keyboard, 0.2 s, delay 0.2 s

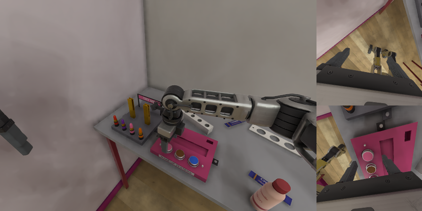R 46 424 324, 0 100 0, 53 0 85, 73. L -341 238 154, 0 100 0, 98 0 20, 110. Base. Camera 490, 0 60 80, 100 0 0

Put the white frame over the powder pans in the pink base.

R> d47 r3 w6 e2
